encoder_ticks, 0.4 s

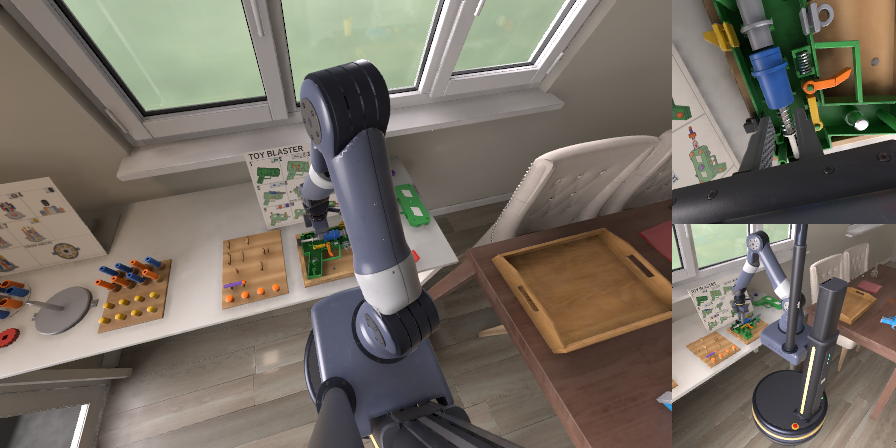R joints -17 43 107 -1 30 105, 410 103 819, -1 -1 -100, -100 -4 1, 24. Torso joints 508. Base. Head -13 58. Camera 8 138 1519, 52 -12 -85, -23 -97 0
1860,2536,3270,2040,2390,3242,24,508,0,0,2048,1899,2707

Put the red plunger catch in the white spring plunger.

1981,2481,3356,2041,2357,2800,26,507,0,0,2048,1899,2707
